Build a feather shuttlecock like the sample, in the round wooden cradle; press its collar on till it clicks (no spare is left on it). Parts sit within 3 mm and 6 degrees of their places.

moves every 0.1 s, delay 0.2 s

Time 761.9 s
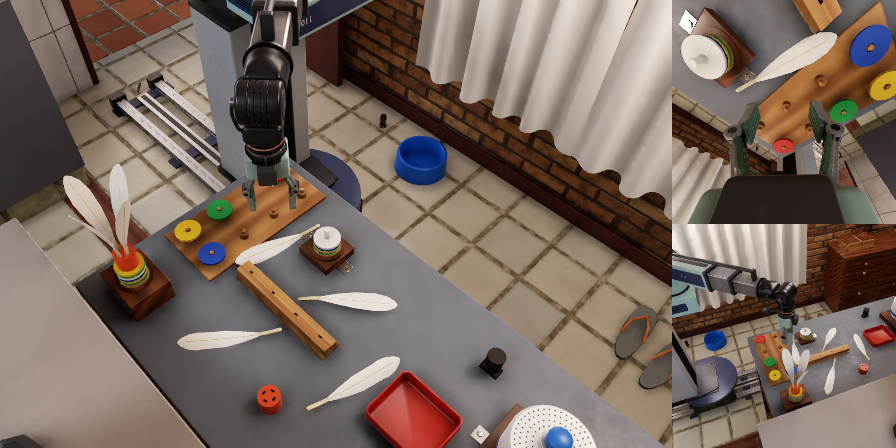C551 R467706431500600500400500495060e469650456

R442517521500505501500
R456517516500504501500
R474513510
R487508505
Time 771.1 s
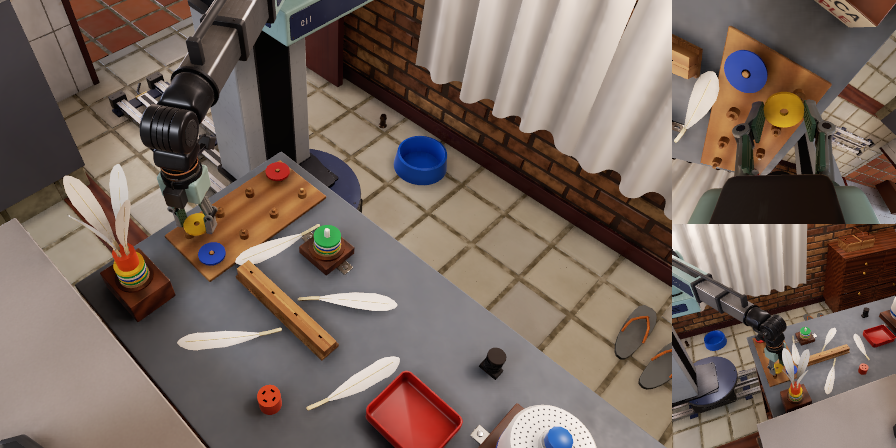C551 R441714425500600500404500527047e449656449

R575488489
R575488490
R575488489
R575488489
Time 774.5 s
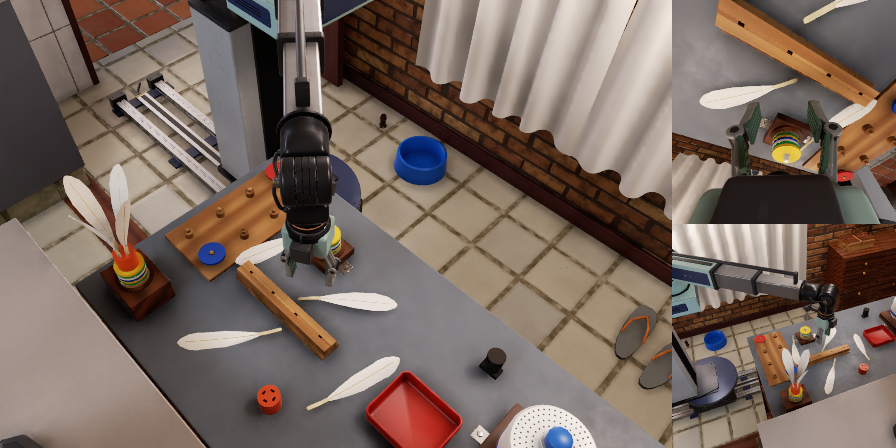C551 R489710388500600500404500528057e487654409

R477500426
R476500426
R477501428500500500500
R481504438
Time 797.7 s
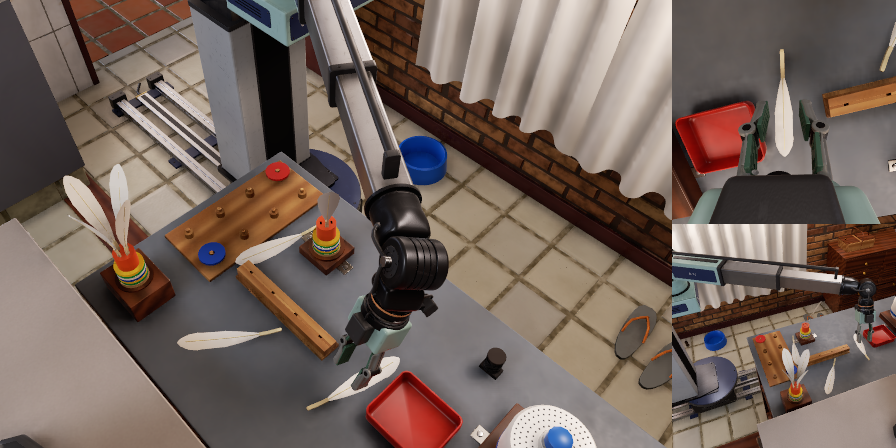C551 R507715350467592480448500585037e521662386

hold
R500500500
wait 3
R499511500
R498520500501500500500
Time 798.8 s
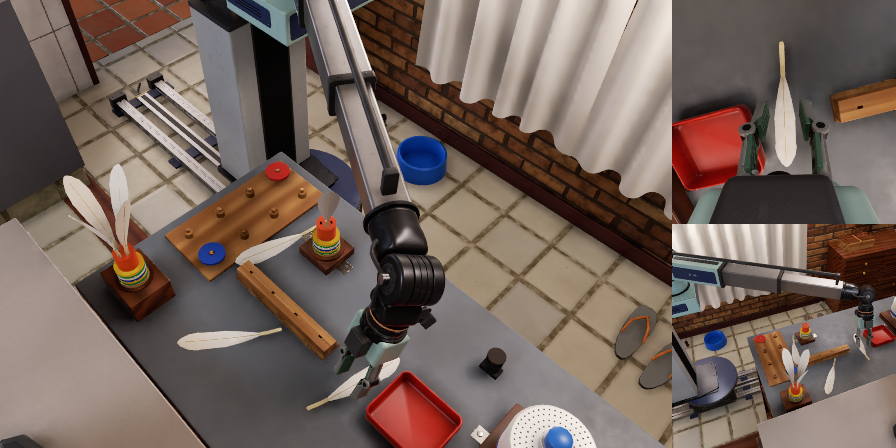C551 R507722350468593481448499586037e521668385

R500505500
R501503500
R501501501
R502501501
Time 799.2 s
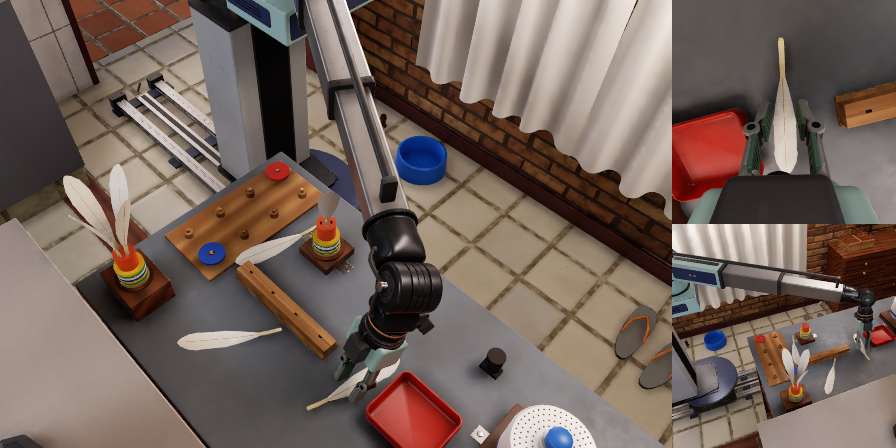C551 R507724350468593481448499586027e521670385

hold
hold
hold
hold
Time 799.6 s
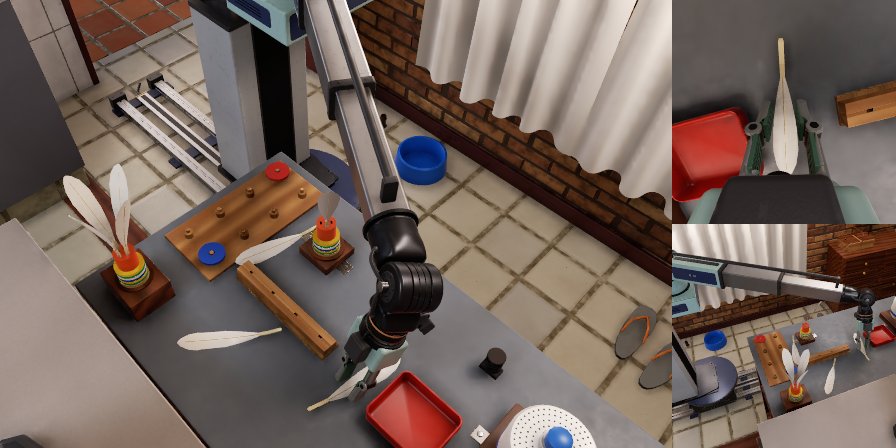C551 R507724350468593481448499586027e521670385

hold
R500499500
R500494500
R500487500
R500476500
R500469500
R500474500
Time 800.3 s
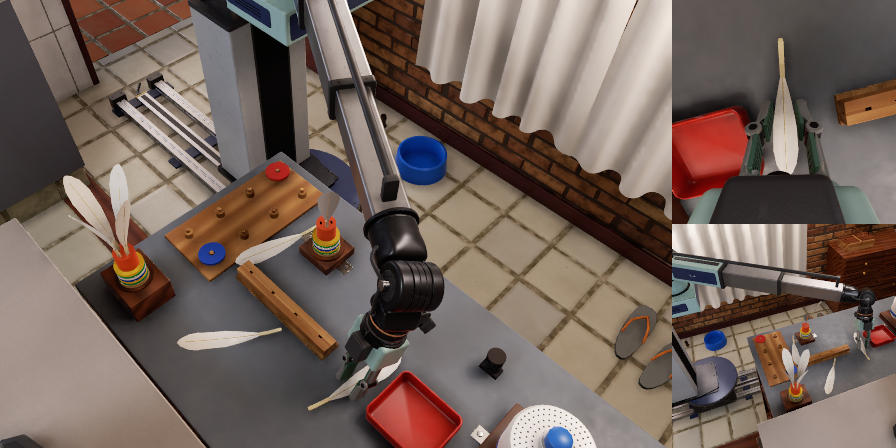C551 R508722350468593481448499586027e521667385

hold
hold
R500498500
hold
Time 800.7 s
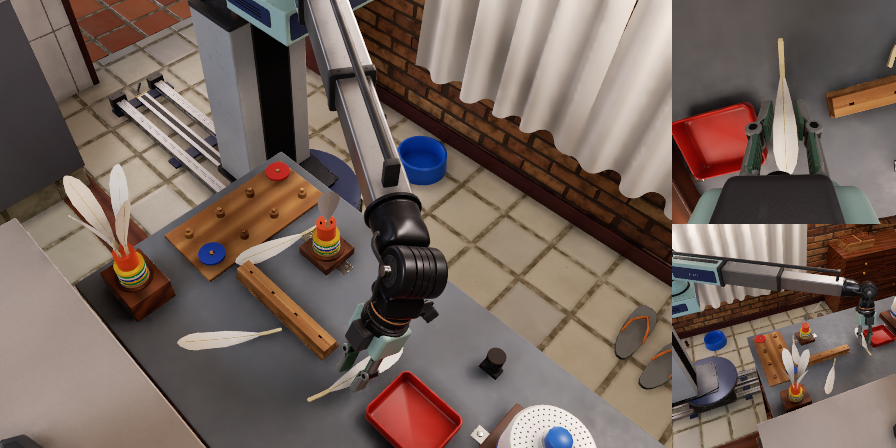C551 R508715350468593481448499586027e521661385

hold
hold
R483487509501504493500
R467473517503508486500
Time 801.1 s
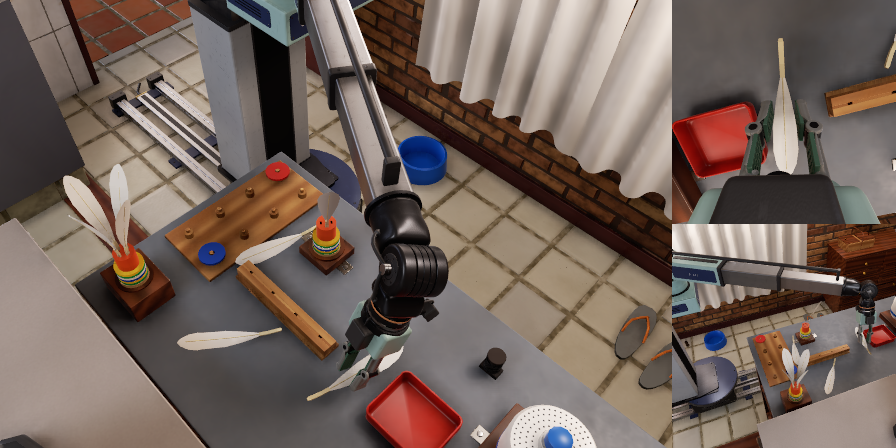C551 R508714350468593481448499586027e521661386

R454462524504511480500
R451459527505512477500
R452461528505511477500
R453463530505510476500
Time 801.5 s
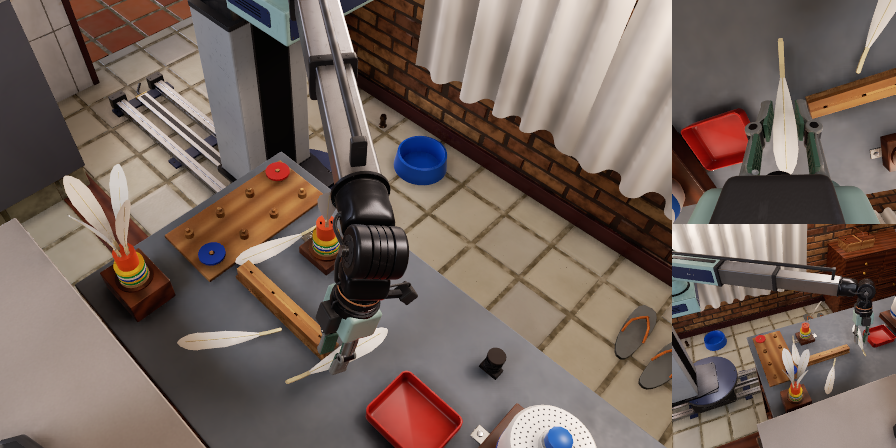C551 R496705356483598487457504590027e503650388

R455465533505510476500
R458468537505510475500
R462472542505509475500
R466475547505509475500
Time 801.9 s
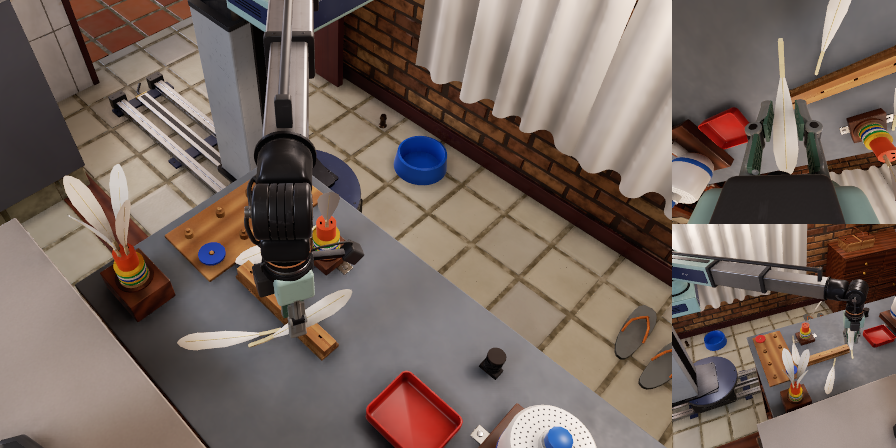C551 R480693368511599494471509595027e478639395

R472478552505508475500
R478481556505508475500
R486484559505508475500
R493485561505508475500
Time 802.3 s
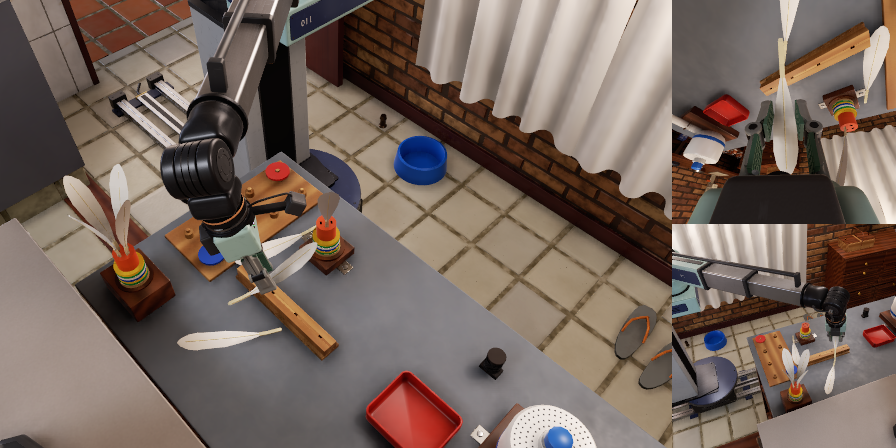C551 R471686384537593497483510598027e456636408

R503485561504508475500
R511486559503508475500
R521485553503508475500
R527485547502508475500
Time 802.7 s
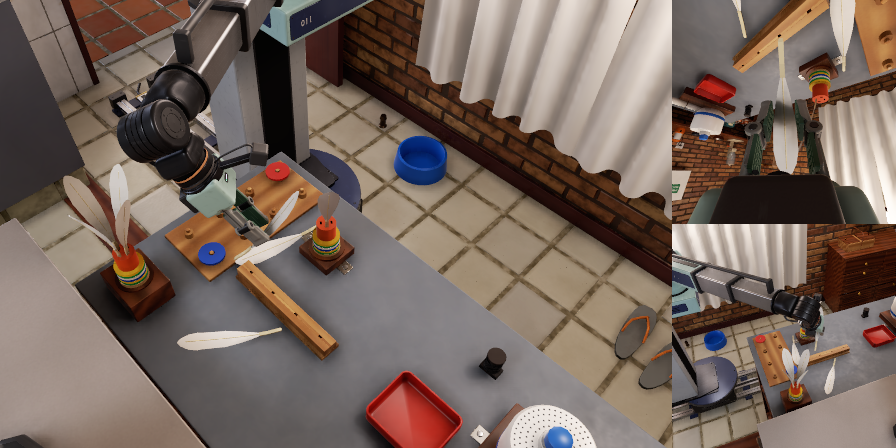C551 R472681403560580496494509599027e444638427

R532485539502508475500
R534485531501507474500
R533487523500505474500
R529490515500503473500
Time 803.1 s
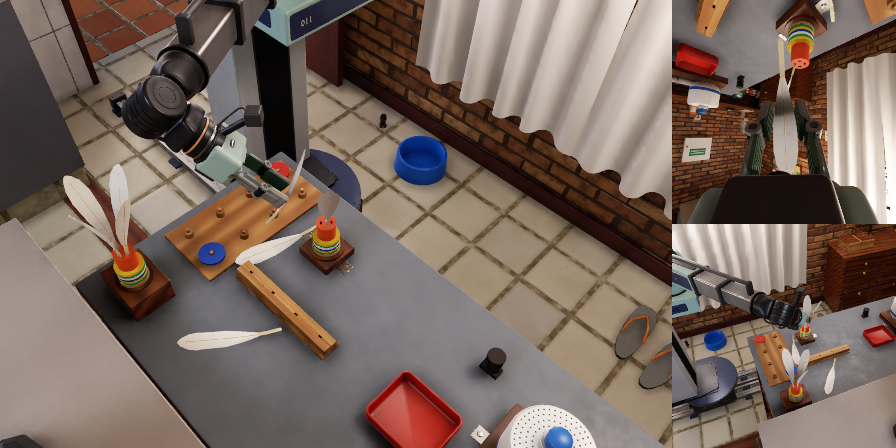C551 R480677414577564492504508600027e443643443

R521496509500500473500
R513501504501497474500
R504509501502493475500
R498515498503490476500
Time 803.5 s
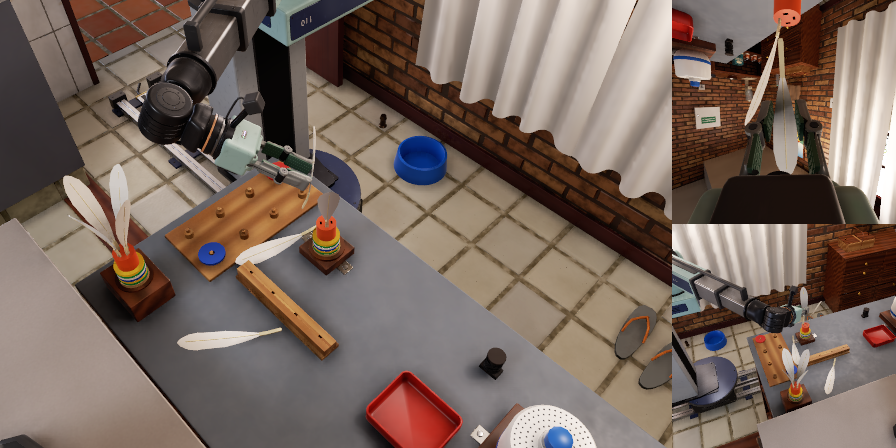C551 R488675418593536492507505600027e442653448

R494522495504487477500
R494527492505486480500
R495525493504489486500
R497518496
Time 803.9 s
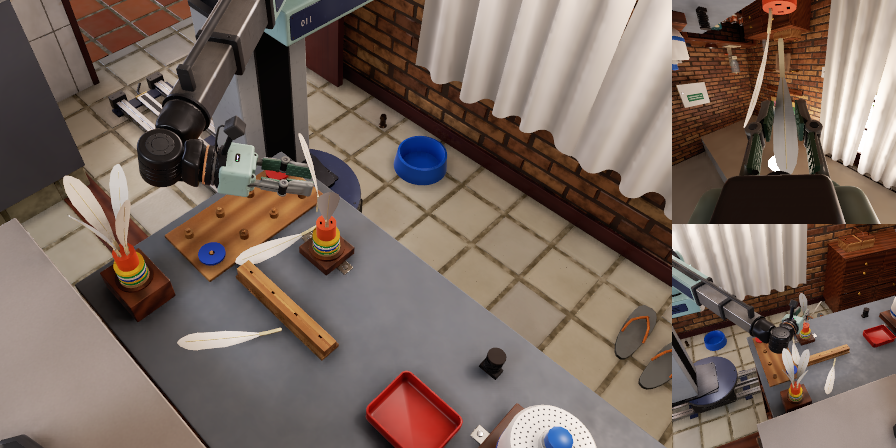C551 R487681417599515504496501600027e438670439

R499510499
hold
hold
R500500500500500500500
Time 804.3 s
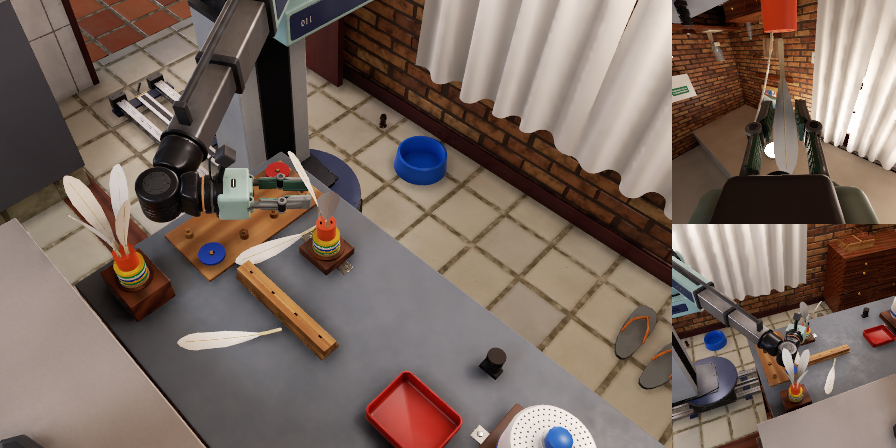C551 R486686416599508510490499600027e437677435

R500500500
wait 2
R501501500
R502502500
hold
R501502500
hold
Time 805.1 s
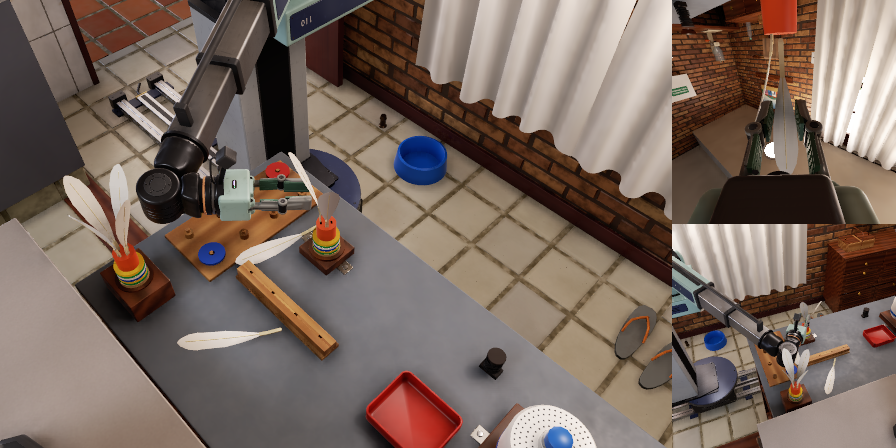C551 R487686416599508510490499600027e437678435

hold
hold
R500502500
R500504500
R500505500
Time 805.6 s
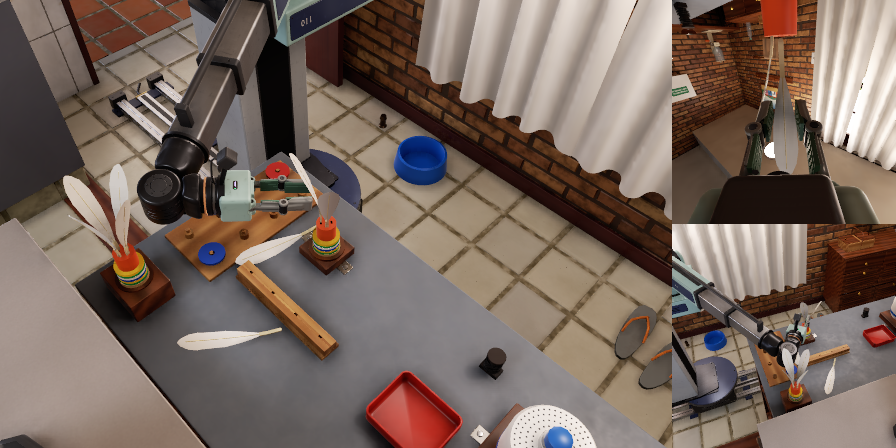C551 R487686416599508510490499600027e437678435

hold
hold
hold
hold
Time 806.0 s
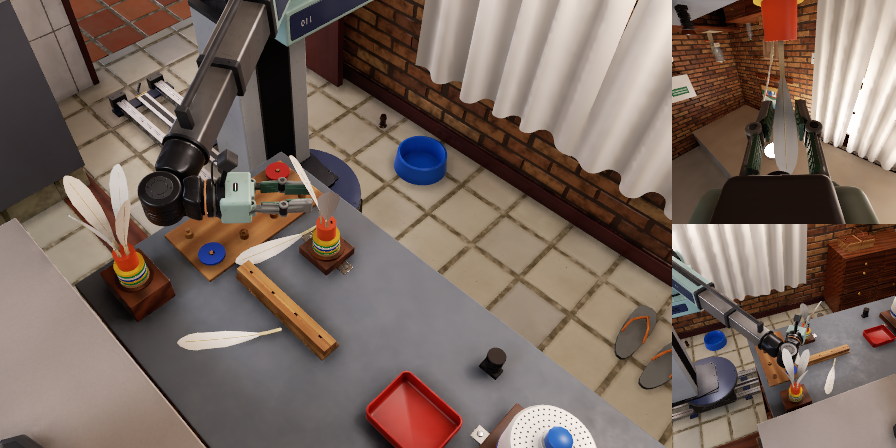C551 R487688416599508510490499600027e437679434

R500507500
R500513500
R500513500
hold
R500503500
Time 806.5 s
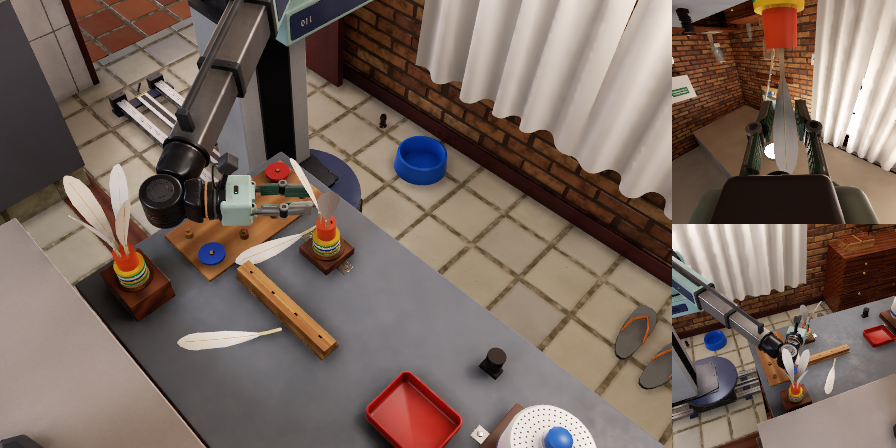C551 R487691416599508510490499600027e437682434

hold
hold
hold
R500500500500500500517
hold
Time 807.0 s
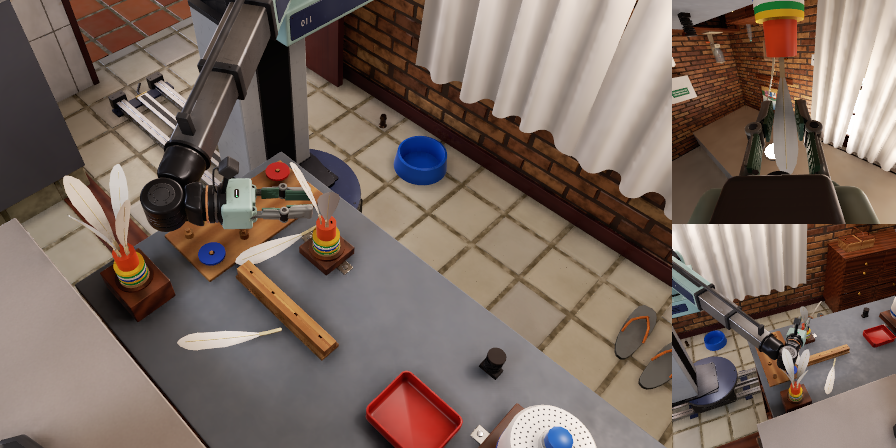C551 R487691416599508510490499600027e437682434

hold
hold
R496507500500502503500
R489520500499506509500
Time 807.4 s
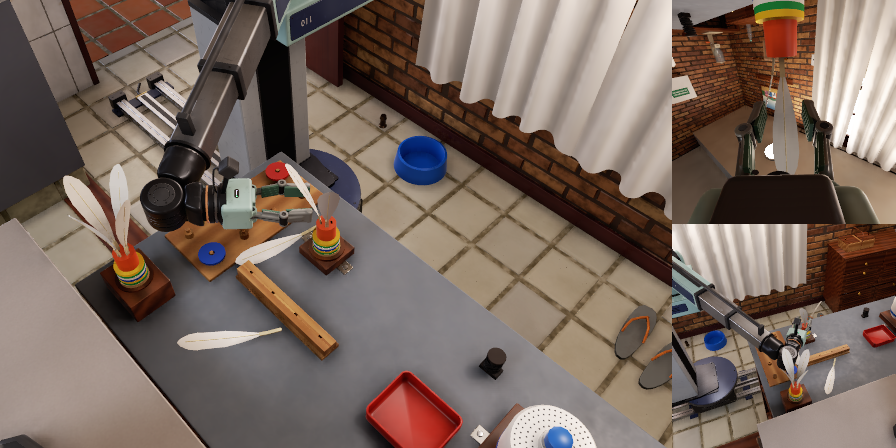C551 R487691416599508510490499600044e437683434

R483527503498507515500
R481527510497505520500
R484521516496502522496
R487516521496498523500
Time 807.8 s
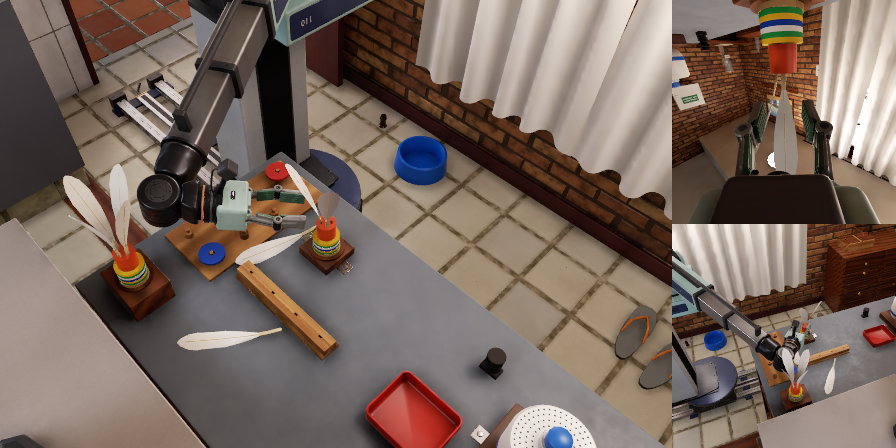C551 R483698417598521504496500600044e434682438

R491515523496494523492
R496520525497491522500
R500522522497489521500
R501522517495488520500
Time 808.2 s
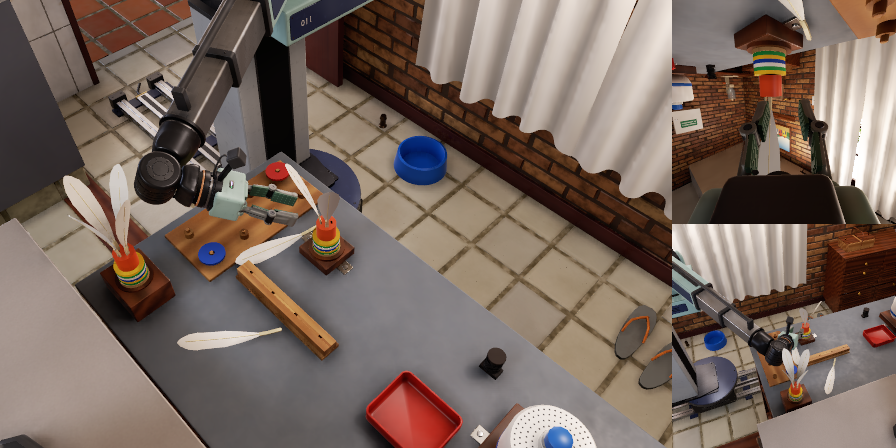C551 R480704425588546507490503599036e436675444

R501518510494488520496
R499515505493488520500
R498512501493488521500
R497509499493489521500
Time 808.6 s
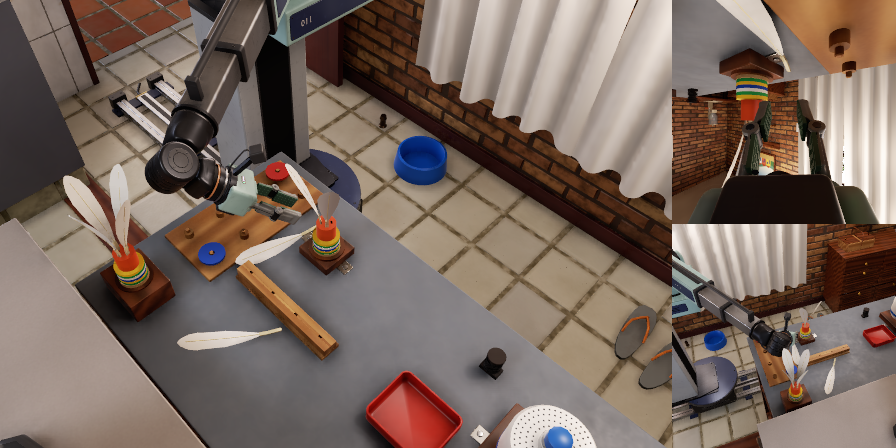C551 R480710428575565514477506597032e442671444

R497507496493489521500
R496507495494489521500
R497507492495489521496
R497506490495489521500
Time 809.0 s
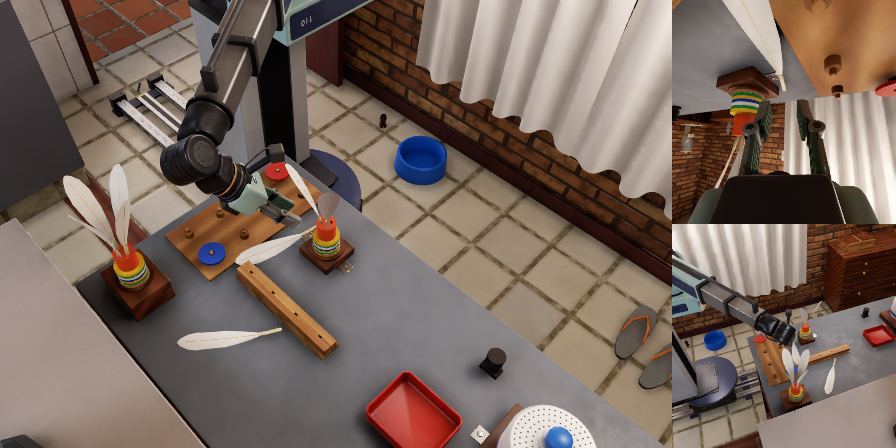C551 R479713427559579516465507593032e450666442

R498507489496489519500
R498510490497491516500
R499511492498493512500
hold
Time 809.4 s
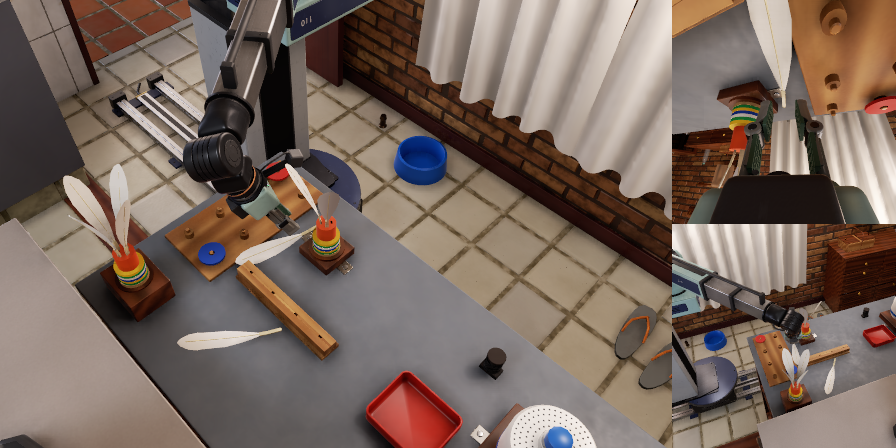C551 R478715424537591518452502588028e459662439

hold
hold
hold
hold
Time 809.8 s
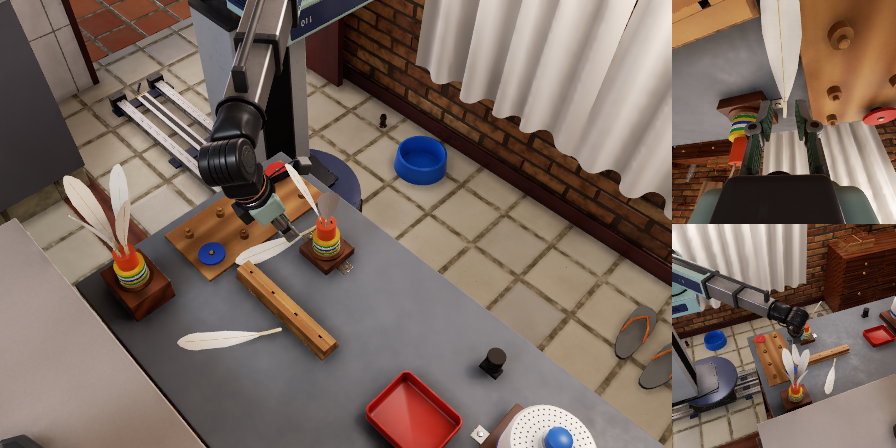C551 R478717423532593518450500587028e462663437

R502510502
R503519503501501500500
R503522503
R502518502
R501512501
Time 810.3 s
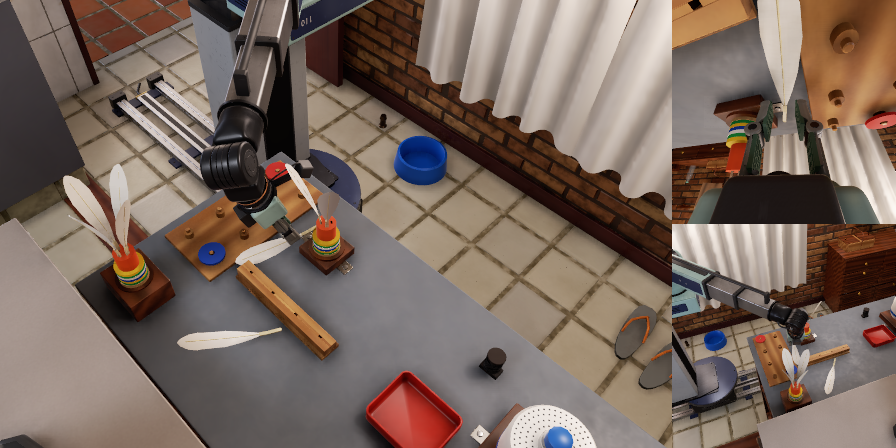C551 R479722424532593519451500587028e463666438

R500510500
R498507499
R497504497500500500494
R496502497
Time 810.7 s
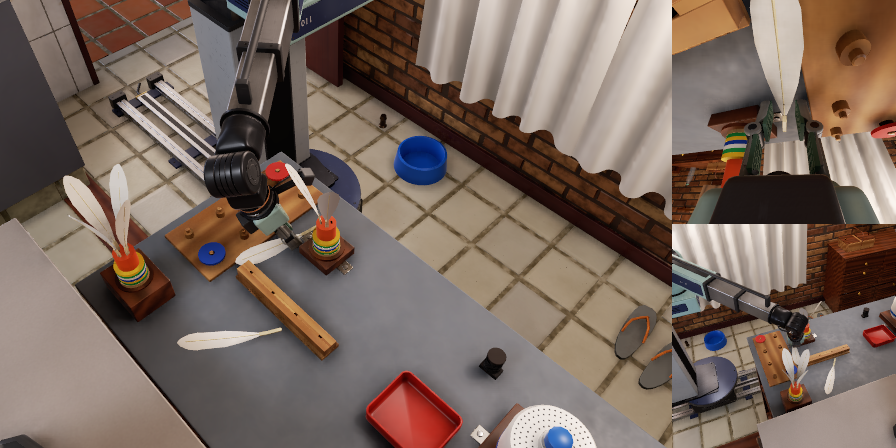C551 R479725424533593519451499587028e463669438

hold
R497502498
hold
R498502499
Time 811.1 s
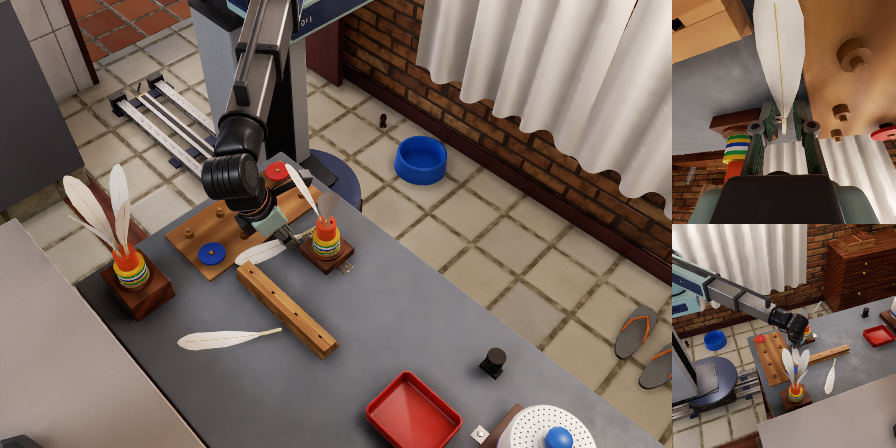C551 R478725423533592519451500587022e462670437

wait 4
R499501499
R499496499
R499489499
R499477500
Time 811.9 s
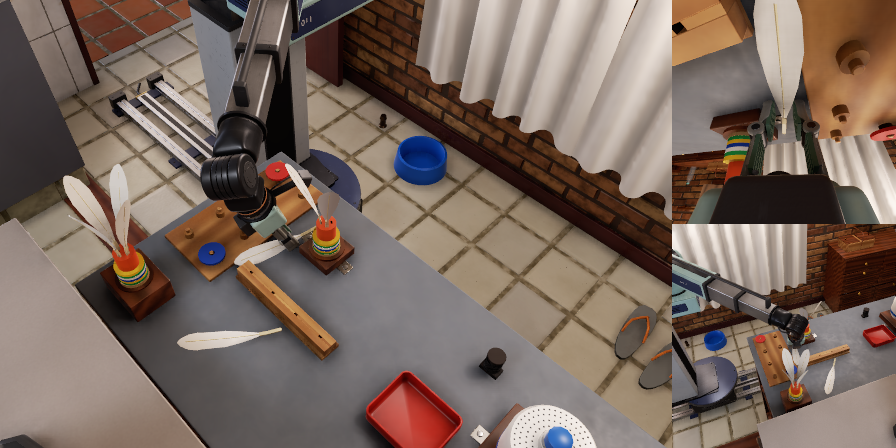C551 R478725423533593519451500587022e462670437

R500468501
R500473501
R500483500
hold
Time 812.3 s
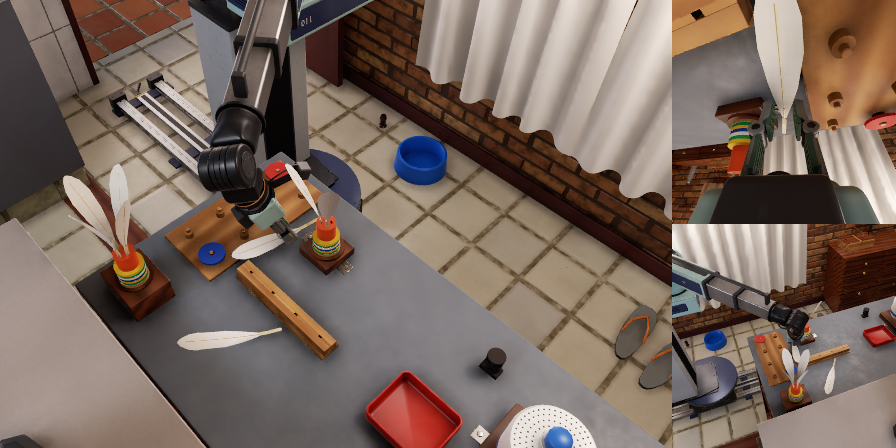C551 R477716423532593519451500587022e462663437

hold
hold
hold
R496493510497501507500
R492486519494503514500
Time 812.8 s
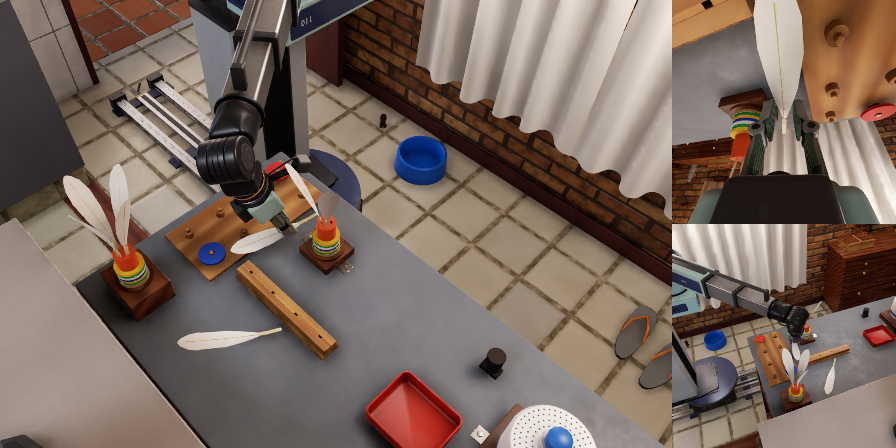C551 R477715423532593519451499587022e462661437

R490481525491504521500
R491480525491505524500
R493481521491504525500
R496481518492504525500
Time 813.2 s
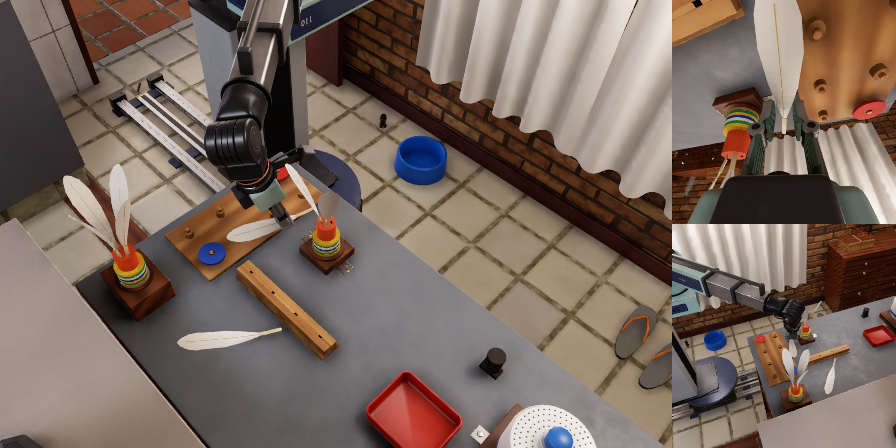C551 R475710429516598511454498589022e468654448

R499481515492503526500
R501482513493503526500
R505482510493502526500
R508483508494502526500
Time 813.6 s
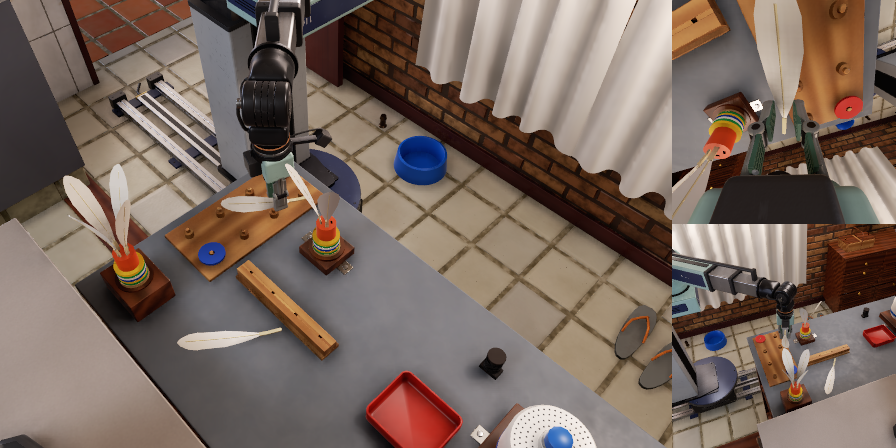C551 R474705434492600503459494591022e480649458

R512483505493502526500
R516483502493502526500
R522484499492502526500
R526484496491502525500
